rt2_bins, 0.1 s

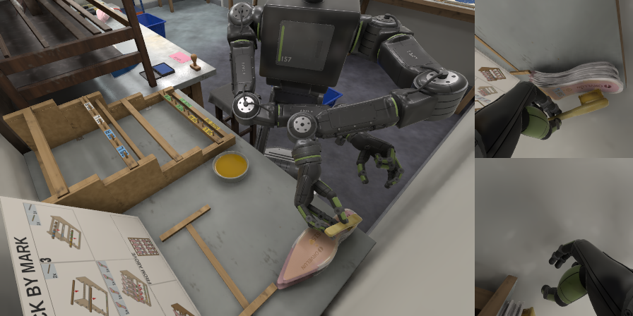R 431 280 871, 96 6 -28, -3 99 11, 41, tips 15 19 124, 23 74 125, 6 75 125, -10 40 66, -21 39 60. L 614 172 918, 55 83 -10, -53 44 72, 4, tips 13 -37 124, 21 -54 127, 5 -58 126, -12 -60 122, -28 -65 110. Base. Camera 901 40 1387, -63 -21 -75, -31 95 -1

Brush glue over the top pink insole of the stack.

0 128 128 128 128 128 128 147 128 128 128 128 128 128 128 128 128 128 128 128 128 128 128 122 132 129 128 128 128 255 128 128 128 128 128 128 127 128 126 128 128 128 128 128 128 128 128 128
